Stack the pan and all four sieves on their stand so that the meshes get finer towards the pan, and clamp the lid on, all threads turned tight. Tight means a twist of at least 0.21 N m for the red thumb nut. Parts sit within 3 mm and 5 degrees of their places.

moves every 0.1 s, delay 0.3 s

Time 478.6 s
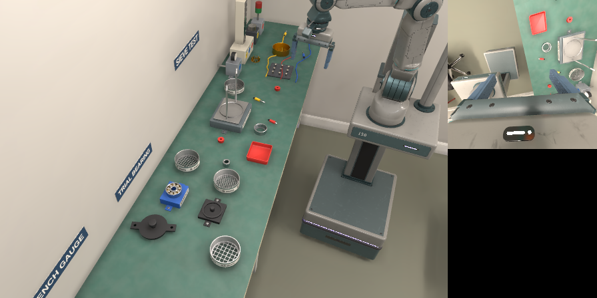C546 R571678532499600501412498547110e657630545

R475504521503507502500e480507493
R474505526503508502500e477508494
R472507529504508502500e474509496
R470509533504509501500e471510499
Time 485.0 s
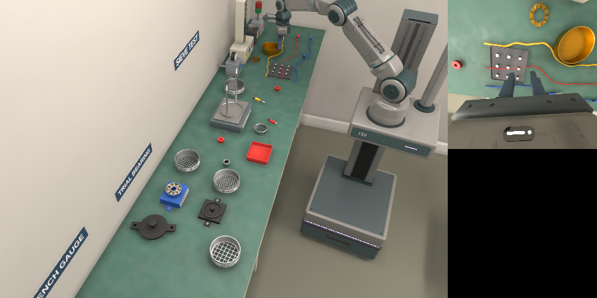C546 R568750681499600500507500600030e617669614

R478489435
R478491435
R478494436
R480499441
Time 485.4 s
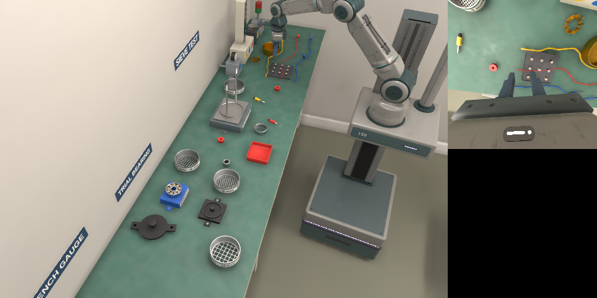C546 R559745654499600500507500600030e616657597

R483503448
R487509460
R490514470
R494516483
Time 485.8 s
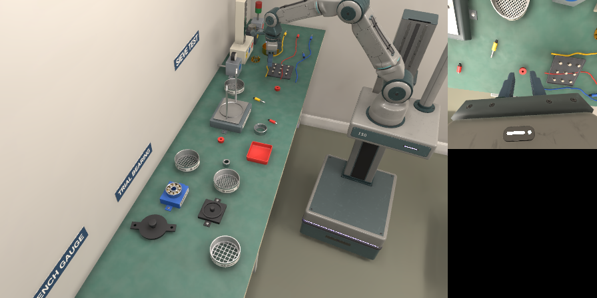C546 R550743629499600500507500600030e616651583

R497513492
R500508498
hold
R500500500
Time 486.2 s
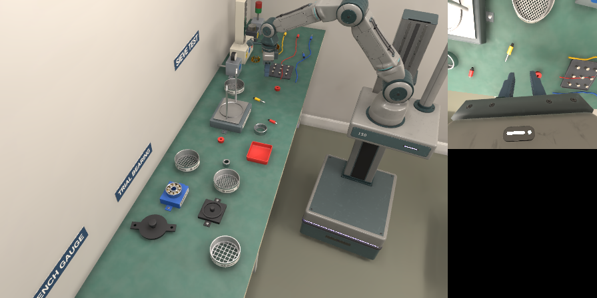C546 R546748618500600500508500600030e614651577

hold
B499500501
B492500511
B481500528
B468499548
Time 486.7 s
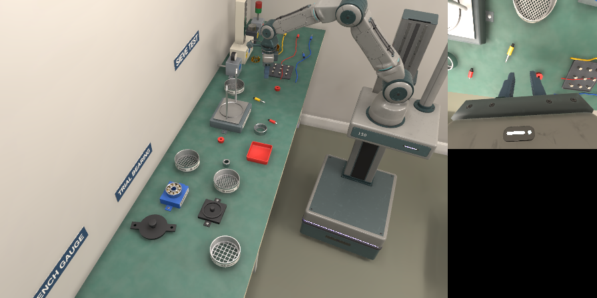C546 R546750618500600500508500600030e613651577

R500500500 B461498559
R500500499 B460498559
B466498549
B478499532
